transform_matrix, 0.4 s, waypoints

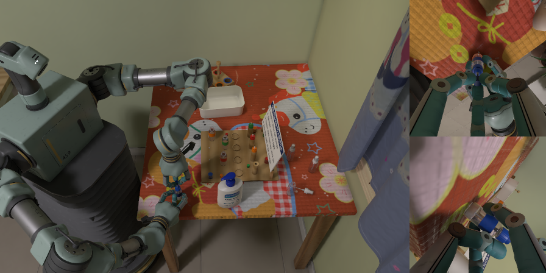R 429 94 24, -17 90 -41, -9 40 91, 29, tips 0 28 102, 20 7 151, -17 4 150. L 426 105 114, 0 0 -100, 95 30 0, 7, tips 0 11 146, 10 -6 146, -11 -6 146. Base. Camera 836 -369 1102, -33 54 -77, 87 48 -3
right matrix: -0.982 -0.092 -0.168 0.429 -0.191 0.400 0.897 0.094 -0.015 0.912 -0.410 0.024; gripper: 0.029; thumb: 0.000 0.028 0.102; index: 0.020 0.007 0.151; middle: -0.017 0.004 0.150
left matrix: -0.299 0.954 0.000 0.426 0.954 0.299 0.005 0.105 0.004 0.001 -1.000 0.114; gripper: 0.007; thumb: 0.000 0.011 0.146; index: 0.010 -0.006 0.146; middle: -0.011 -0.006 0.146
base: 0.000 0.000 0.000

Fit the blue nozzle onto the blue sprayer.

right matrix: -0.982 -0.090 -0.167 0.428 -0.189 0.405 0.895 0.094 -0.013 0.910 -0.414 0.023; gripper: 0.014; thumb: 0.000 0.028 0.101; index: 0.000 0.001 0.143; middle: 0.000 0.001 0.143
left matrix: -0.299 0.954 0.002 0.426 0.954 0.299 -0.005 0.105 -0.005 0.000 -1.000 0.104; gripper: 0.000; thumb: 0.000 0.002 0.142; index: -0.001 0.000 0.140; middle: 0.000 0.000 0.140
base: 0.000 0.000 0.001
